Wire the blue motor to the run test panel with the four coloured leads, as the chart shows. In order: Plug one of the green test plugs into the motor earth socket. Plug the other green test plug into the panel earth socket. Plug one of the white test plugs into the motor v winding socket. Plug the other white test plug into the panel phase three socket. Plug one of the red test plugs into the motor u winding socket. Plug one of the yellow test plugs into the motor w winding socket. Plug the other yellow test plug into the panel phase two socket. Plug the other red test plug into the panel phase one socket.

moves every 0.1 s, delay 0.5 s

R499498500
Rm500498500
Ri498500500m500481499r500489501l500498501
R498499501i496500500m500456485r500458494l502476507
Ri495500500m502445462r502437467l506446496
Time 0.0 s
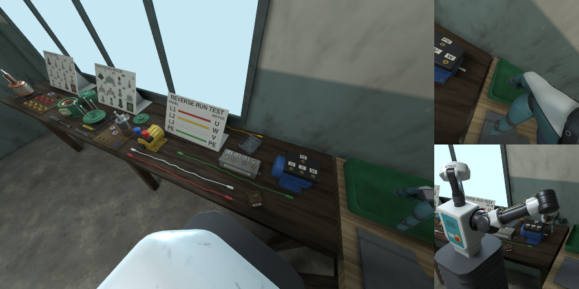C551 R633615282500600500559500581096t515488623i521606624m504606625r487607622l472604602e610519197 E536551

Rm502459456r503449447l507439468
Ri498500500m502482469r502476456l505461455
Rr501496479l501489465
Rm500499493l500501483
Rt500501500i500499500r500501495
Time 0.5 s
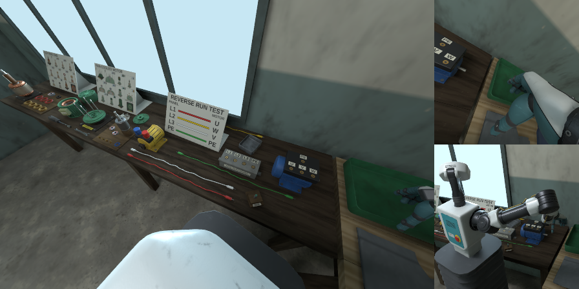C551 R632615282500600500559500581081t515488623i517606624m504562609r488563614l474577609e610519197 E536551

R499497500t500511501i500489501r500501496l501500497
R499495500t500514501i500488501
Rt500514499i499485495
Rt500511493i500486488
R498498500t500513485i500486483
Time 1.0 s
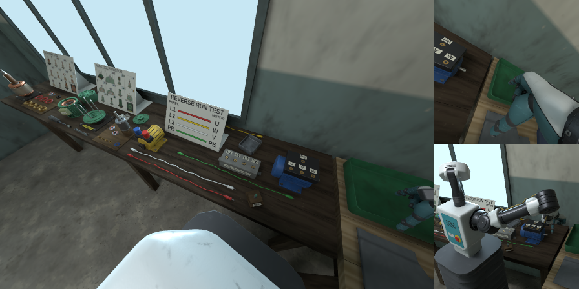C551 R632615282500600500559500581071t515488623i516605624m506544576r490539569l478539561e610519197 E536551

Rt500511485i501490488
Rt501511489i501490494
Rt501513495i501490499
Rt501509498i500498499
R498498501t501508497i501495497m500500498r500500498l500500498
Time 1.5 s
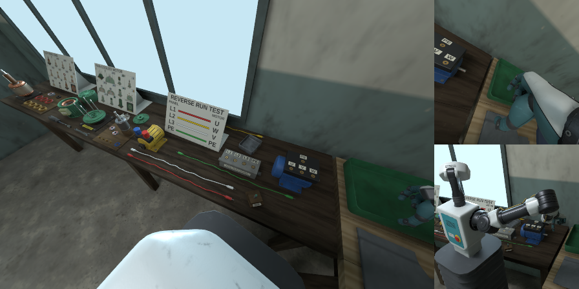C551 R633614282500600500559500581041t515507620i515582617m506543575r490540566l479539560e610519196 E536551

Rt501500500i501495500m500500499r500500499l500500499
Rt501504500i501496501l500500501
R498498501t500500501i500497502m500500501r500500501l500500501
Rt500502500i500498500
Rt500502500i500498500
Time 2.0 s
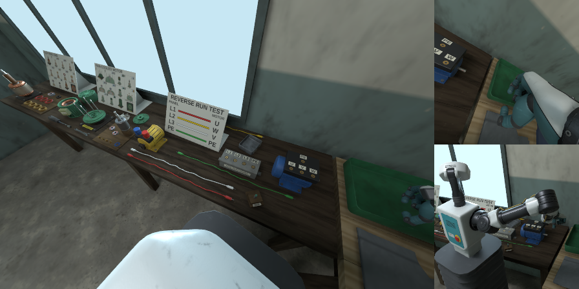C551 R632614282500600500559500581016t517526606i517570607m506543574r490540566l479539559e610519196 E536551

Rt500507497i501491496m500500499r500500499l500500499
R499498499t500503499i500495498
R501499498500500499500t501509497i502491496m500500497r500500498l500500498
R503499497500501499500t500498502i499504502m500500501r500500501l500500501
R506500495500502498500
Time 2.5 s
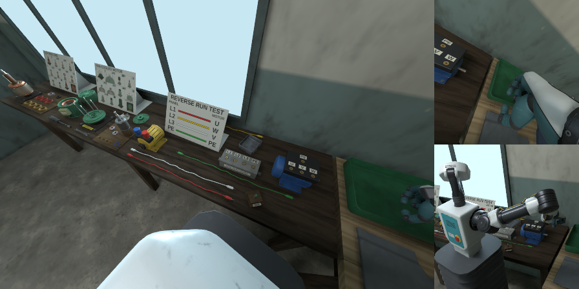C551 R632614282500600500559500581010t517528606i518565608m506543574r490540566l479539560e610518197 E536551

R508501493501502498500
R510502491501502498500
R512502488500503497500t500499500
R513503486500504497500
R514505484500504497500
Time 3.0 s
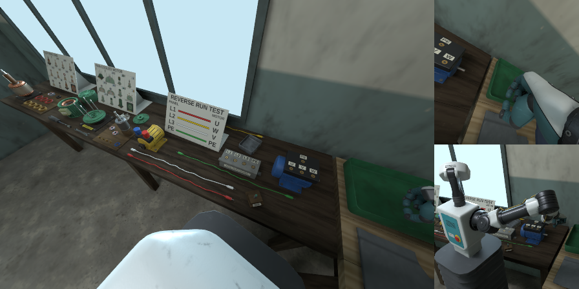C551 R634614281501600500560499580004t518533606i518561607m506543573r490540566l478539559e610519195 E536551

R515507482500504497500
R516508479499505496500
R516511477499505496500
R515513475498506497500
R514516473498506497500
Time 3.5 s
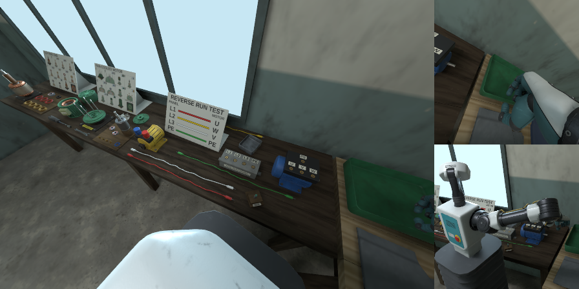C551 R639616276505600501563496577007t517531606i518563608m506543574r490540566l478539560e611525189 E536551

R513518470497507498500
R511521469496507498500
R508524468496507499500
R504526469496505499500
R502526472496504499500
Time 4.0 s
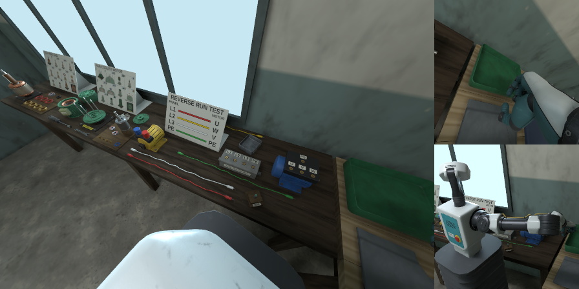C551 R649623263510599498570494571008t517531606i518563608m506543574r490540566l478539560e610541175 E536551

R500524477496502497500e481544483
R500522483497499495500e479544487
R499520489498497494500e475549489
R498518492498495493500e474550492
R496518495498495492500e471549496
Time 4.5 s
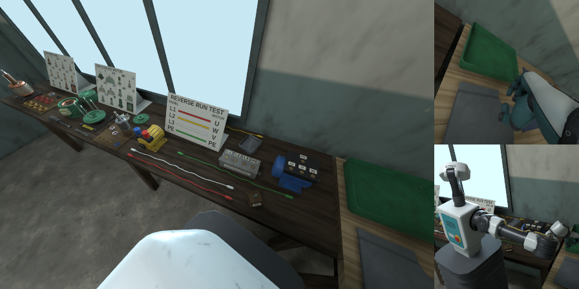C551 R652633249511599492576497565008t517531606i518563608m506543574r490540566l478539560e605558165 E536551

R495518497497495491500e469549500
R493519499497496492500
R491519501496496492500
R489519502495496493500
R487519504495496493500
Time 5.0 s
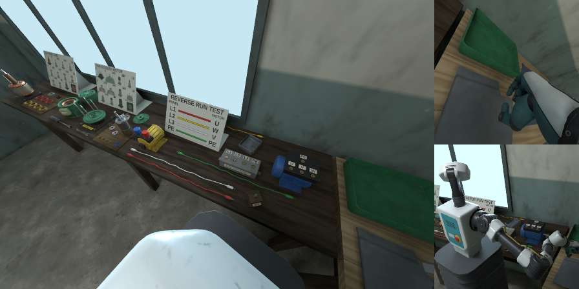C551 R653645242522597488573492568008t517531606i518563608m506543574r490540566l478539560e591586158 E536551

R486518506495497494500
R485517508495497494500
R484516509494497495500
R483514511494497496500
R483513512494497496500
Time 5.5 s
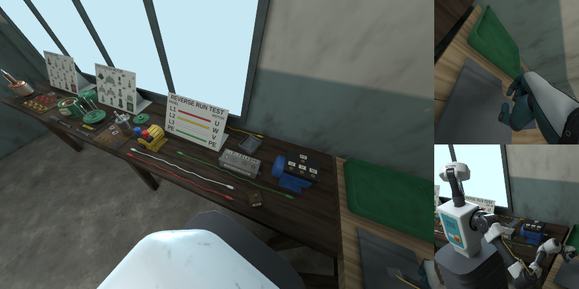C551 R650654241534593484567488573008t517531606i518563608m506543574r490540566l478539560e578604161 E536551

R482512513494497497500
R482511513494498497500
R483508513495498498500
R484507513495498498500
R484506513495497499500
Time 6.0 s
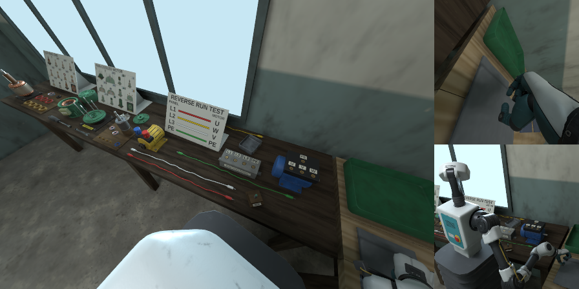C551 R642662245543587477562490578008t517531606i518563608m506543574r490540566l478539560e559623173 E536551

R485505512495498499500
R487503512496498499500
R488502510497498499500
R490501509497498499500
R492501508
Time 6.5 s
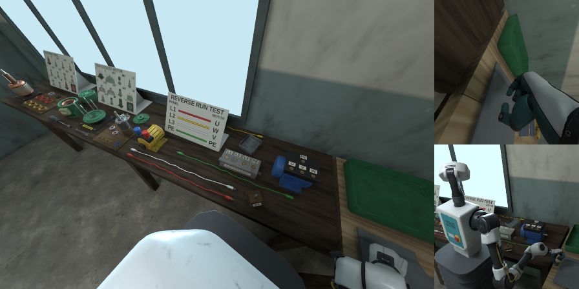C551 R634667251547583471559495581008t517531606i518563608m506543574r490540566l478539560e547631185 E536551

R494501507498499500500
R495500505
hold
hold
hold
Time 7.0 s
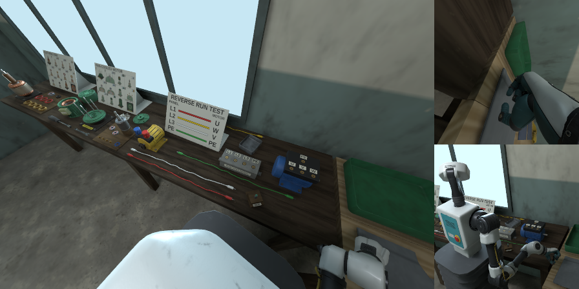C551 R629668255550581468556498583008t517531606i518563608m506543574r490540566l478539560e539634192 E536551

hold
hold
R500499501
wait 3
B500502503
B498510514
B495522531
B491534548
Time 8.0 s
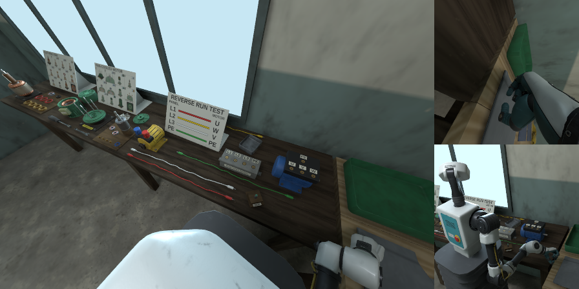C551 R628669256550580467556499583008t517531606i518563608m506543574r490540566l478539560e538634194 E536551

B489543560
B488547567
B488546566
B489542560
R503500497500500500500 B492533547
R502500497 B495521530
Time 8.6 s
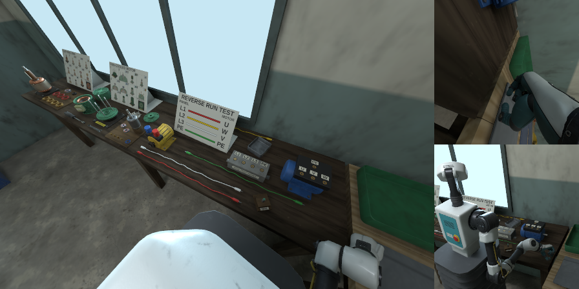C551 R627669257549581467556500583008t517531606i518563608m506543574r490540566l478539560e534634198 E536551

hold
hold
hold
hold
hold
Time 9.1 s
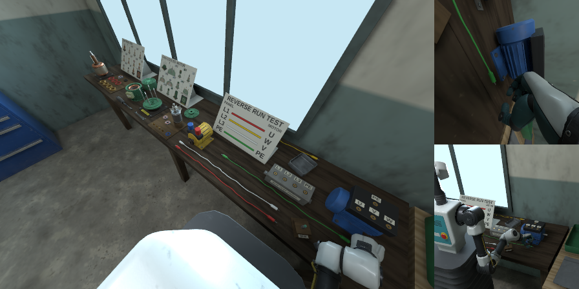C551 R629668255550580467556500583008t517531606i518563608m506543574r490540566l478539560e540634193 E536551

hold
hold
hold
hold
E497500
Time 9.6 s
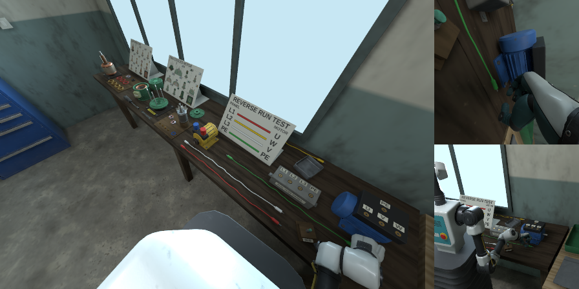C551 R628669256550580467556500583008t517531606i518563608m506543574r490540566l478539560e537634194 E536551

E480500
E452499
E417498
E385497
E361497
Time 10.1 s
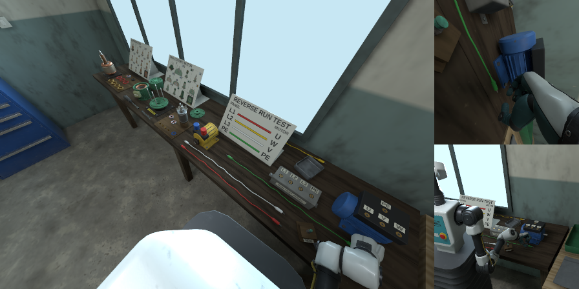C551 R628669256550580467556499583008t517531606i518563608m506543574r490540566l478539560e538634194 E536551

E349497
E348497
E359497
E382498
E413498
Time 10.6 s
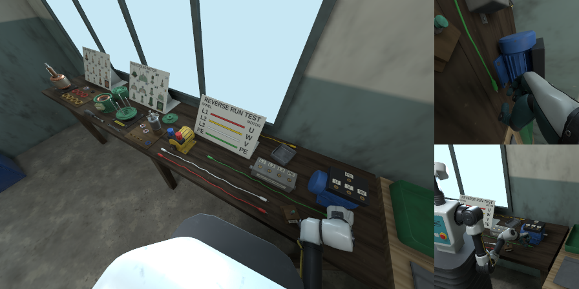C551 R617669291557580482531500595008t517531606i518563608m506543574r490540566l478539560e547634206 E520550

hold
hold
hold
hold
hold
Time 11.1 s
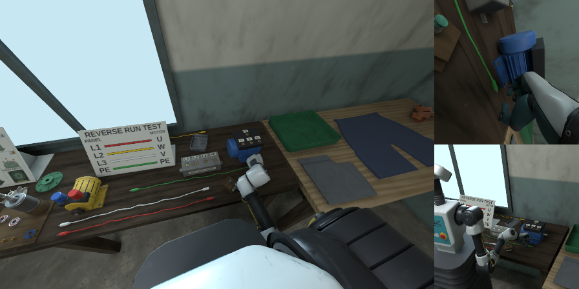C550 R544669356554580526458500591008t517531606i518563608m506543574r490540566l478539560e550634247 E477549

hold
hold
R492510509500501499500
R486522517500503499500
R483527521
R486524518
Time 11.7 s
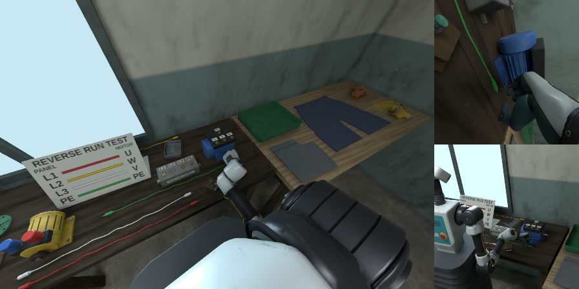C550 R522669362549580535443500582008t517531606i518563608m506543574r490540566l478539560e547634256 E467549

R492518512
R497512504
R501505496
R502501492
R502500493
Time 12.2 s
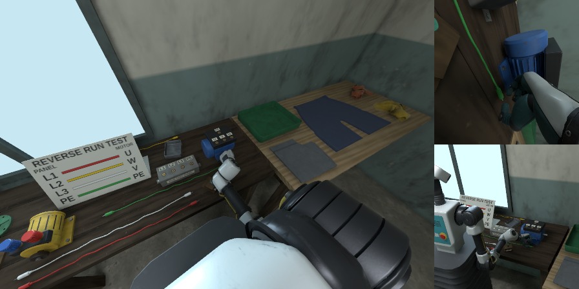C550 R517677368550580533445500583008t517530606i518563608m506543574r490540566l478539560e541635261 E467549

R501501497
R500503499
R499504500
hold
R499502499i500501501
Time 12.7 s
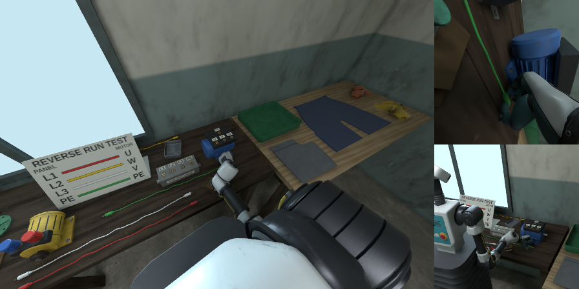C550 R517682369550580533445500583008t517530606i518563608m506543574r490540566l478539560e539635262 E467549

hold
hold
Rt501504501i501496501
Ri500496501
Rt500504500i500495500
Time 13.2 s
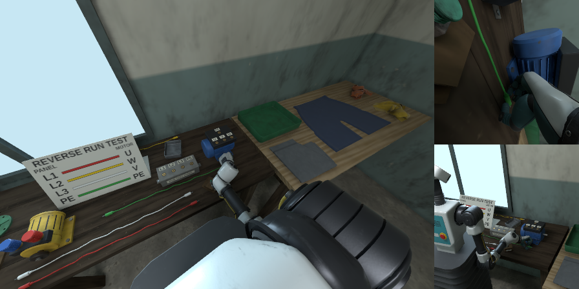C549 R517683369550580534445500583007t517531606i518563607m506543574r490540566l478539560e539635262 E467549

R500502498t500503500i500495500
R500502498i501495500
Rt501500499i501497499l501500499
Rt501506496i501492496m500500498r500500498l501500497
R501501498t502512492i502488492m500500497r500500497
R501497497t502513492i502487492m500500497r500500497l501500497
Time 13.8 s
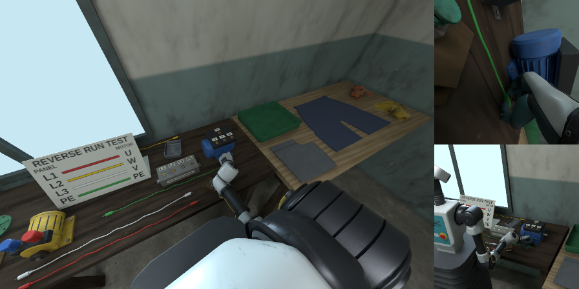C549 R517682369550580534445499583003t517534607i518561608m506543574r490540566l478539560e539635262 E467549

R504490495t502515492i503486493m500500497r500500497l501500497
R507480493500501502500t502513493i501488494m500500497r500500497
R510470492499501506500t502510496i496490495m500500497r500500497l500500498
R510460493498501512500t503505498i499493496m500500497r500500497l500500498
R506459493497499516500i498494496m500500497l500500498
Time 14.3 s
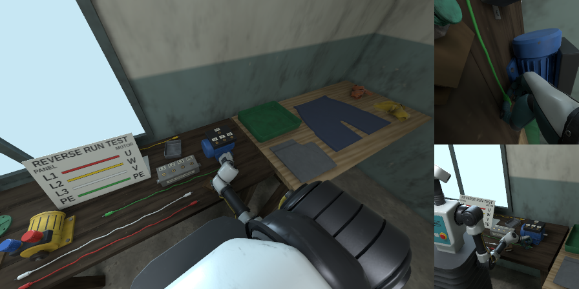C550 R517683369550580533445500583001t517535606i518559607m506543572r490540564l479539557e539635262 E467549

R499464495496498518500i501494497m500500497r500501497l500501498
R492471496494497518500m500500497
R488475496492496518500
R484476495491495518500m500501498r499501499l500501499
R482477495491495517500
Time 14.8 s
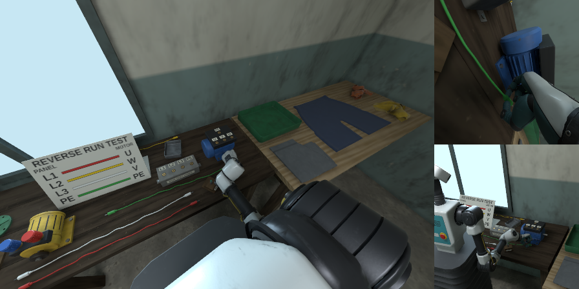C550 R520671366541585532446495584001t517535606i518558608m506543567r491539560l479539554e551634260 E467549

R479476496490495516500t501508496i501493496m500502499r500501499l500501499
R478475499489495516500t501507497i501494497r500502499l500501499
R478471505488496516500
R479468514488499516500
R482468525488502516500t501509496i501492496
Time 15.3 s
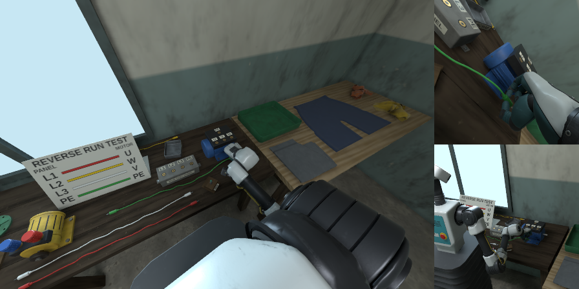C550 R515658363512597523443488581001t518535606i518558607m506544563r490541557l479541552e567627268 E467549

R487472534487504515500t501506497i501495497
R493479537486504514500t501507497i501494497
R497485536486504513500t501509496i501492496
R500491534486504513500t501510495i502491495
R501495530486504513500t501509495i502492496
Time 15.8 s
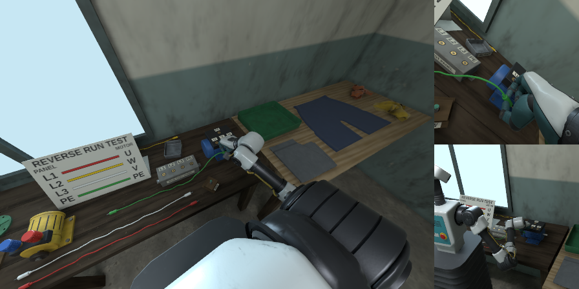C550 R504645365485599505442487581002t518535606i518558607m506545562r490543556l478542551e575618285 E467549

R501497527486503514500t501506497i501495497
R500497524487502515500
R499496523488502516500
R498495521489502516500
R497495520490502517500
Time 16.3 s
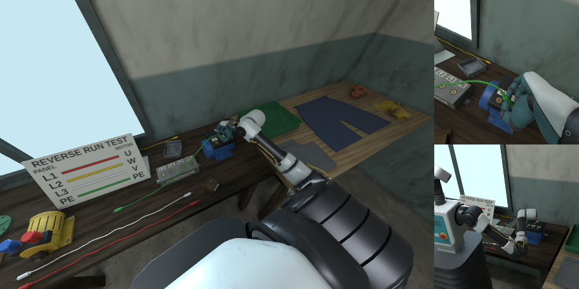C550 R501637379465592486450494586002t518535606i518558607m506545562r490543556l478542551e574611299 E467549

R496496518491502517500
R496501515493502516500
R497508510496502512500
R498511505498502507500
hold
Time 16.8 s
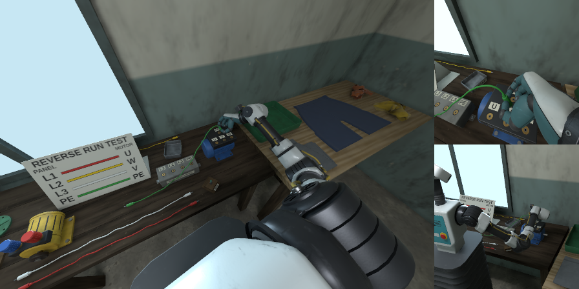C550 R500636391442575469453501588002t518535606i518558607m506545562r490543556l478542551e568607309 E467549

R499501499
hold
hold
R500498498
hold
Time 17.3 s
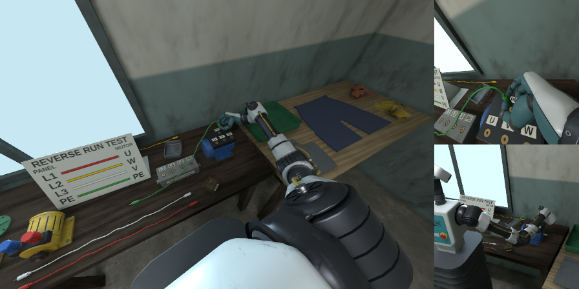C550 R498638398426556463456500590002t518535606i518558607m506545562r490543556l478542551e561606315 E467549

R500498498501500501500
R498500497502500504500
R497502496504500506500
R498503497503500506500
R499503498502500503500
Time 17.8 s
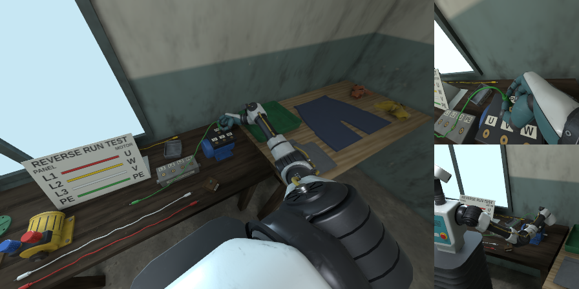C550 R498638398426556464456500590002t518535606i518558607m506545562r490543556l478542551e561607315 E467549

R499503498
R499502498
R499502498
R500501499
R500502499
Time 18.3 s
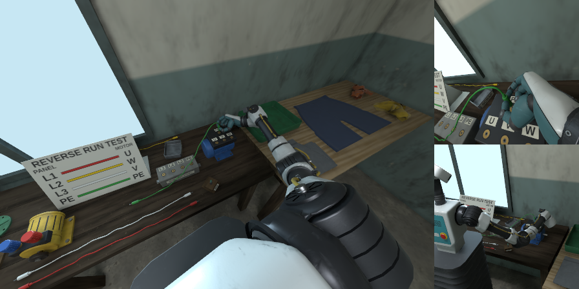C550 R498639397422552466456494590002t518535606i518558607m506545562r490543556l478542551e561607314 E467549

R502502499
hold
R501500499t500508496i502493497
Rt500509495i502491496
Rt500511495i502490495
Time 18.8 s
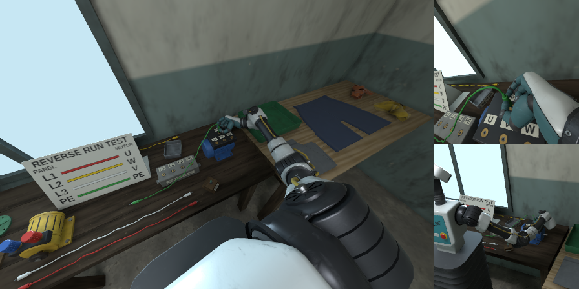C550 R497641397422552466456493590002t518535606i518558607m506545562r490543556l478542551e561608314 E467549

Rt500512493i501489493
Rt501516491i502486491
R500501499501500498500t502522486i504480486m500500501l500500501
R501503498502500496500t502523485i505479485
R501505497503500493500t502524484i505478485
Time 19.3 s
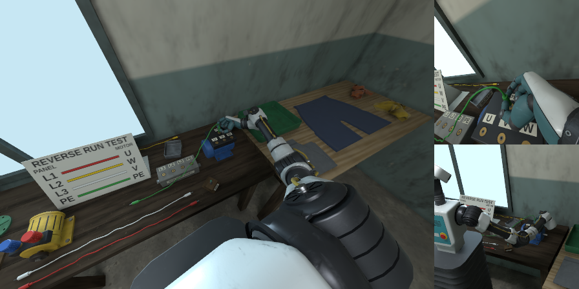C550 R498642398422552466456493590002t519535606i519558608m506545562r490543556l478542551e560607314 E467549

R501506497503500492500
R500507497503501492500
R501506497503501493500
R501507497502501495500i505477483m500500499
Rt500518488i503482488
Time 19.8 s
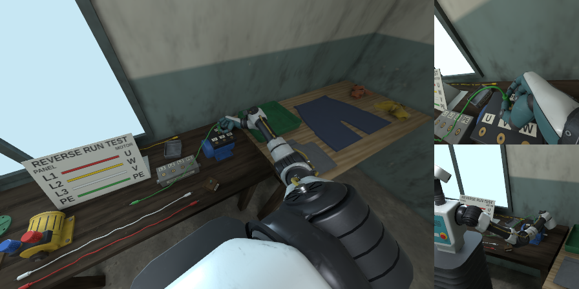C550 R498642398424555467456493590001t519535606i518558607m506545563r490543556l478542551e561608314 E467549

R501505498499500498500t500507497i501493497m501500500
R501502499t499499500i499501500m500500501
R500500499t499496500i499503500
R500499499499500500500t499495500i499504500
R500496499498500503500t500496500
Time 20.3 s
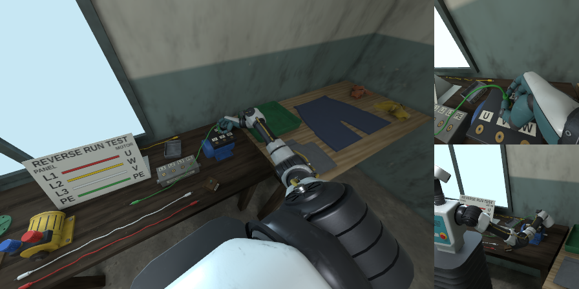C550 R498644398429564471456492589001t520536606i519558608m506545563r490543556l478542551e561609313 E467549

R500493499497500506500i500502500
R500493499
Ri500501500m500499501r500499501l500499501
Rt499500500m500499505r500498504
Rt498500500m500500506l500499503
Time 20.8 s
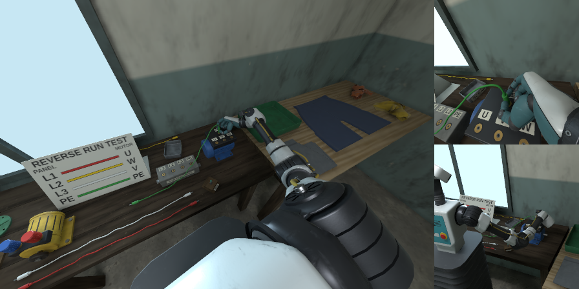C550 R498644398430565470456494590007t520532606i518562608m506545564r490543556l478542551e561609312 E467549

Rm500500506r500499507l501498506
Rm500500505
Rm500499504r500500504l500500503
R500498498m500500502r500500502l500500502
Rm500500502r500500502
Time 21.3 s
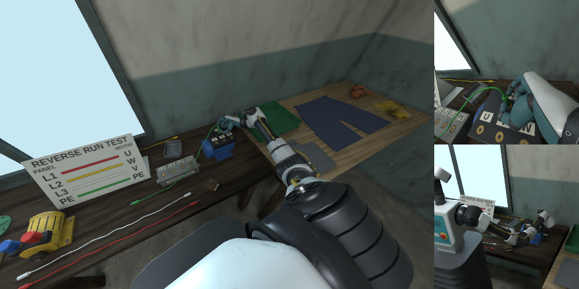C550 R498643398427560469456494590008t519531606i518564608m506544567r490541559l478541552e561608313 E467549

hold
Rl501500501
hold
hold
R498491498496500501500
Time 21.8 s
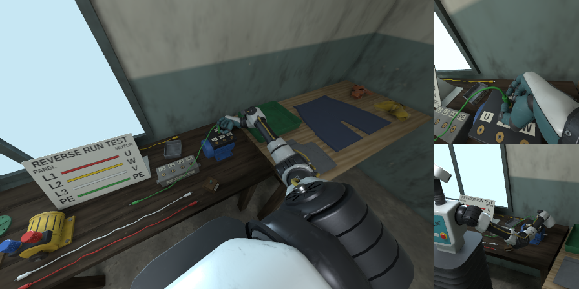C550 R498643397427560469456494590008t518531606i518564608m506544574r490540566l478539559e562608313 E467549

R497485497492500502500t499505500i500495500
R498485498493499502500
R499493498i501495500
R500497499499500500500i500495499
hold
Rt500501500i500498500
Rt500502500
Rt501500499i501498499
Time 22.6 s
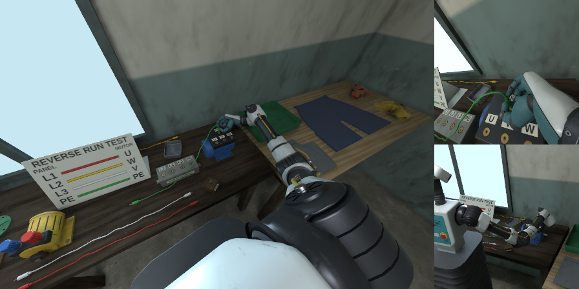C550 R498639397426556463456500590002t517535606i518560608m506544574r490541566l479539560e561607314 E467549

Rt501504497i501493496m500500498r500500497l500500498
Rt501508495i502489494m500500497
R499499498m500500497r500500497l501500497
R499503498m500500497r500500497
R499507498t501508496i502491495m500500497r500500497l501500498
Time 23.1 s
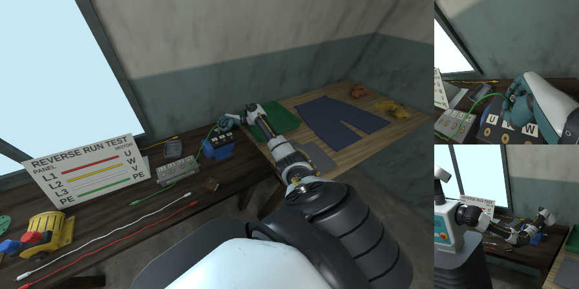C550 R498639397426556463456500590000t517537606i518557608m506544574r490541566l479539560e561607314 E467549

R499510498t501507497i502493496m500500497r500500497l500500498
R498511498t500505498i501494497m500500497r500500497l500500498
R498512498i500495498m500500497l500500498
R498514498t499504499m500500497r500501497l500501498
R499515498m500500497l500501498
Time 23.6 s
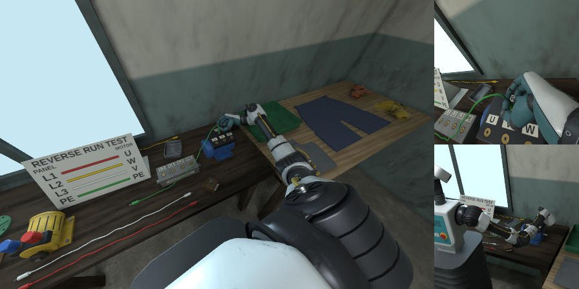C550 R498639397426556464456500590000t518537605i519554607m506544570r490540562l479539556e561607314 E467549

R499517498t499505499i500494498m500500497
R500519497t499506499m500501498r499501498l500501499
R500520497t499507499i500493498l500501499
R501516497t499508498
R501510497t499509497i501492498r500502499l500501499
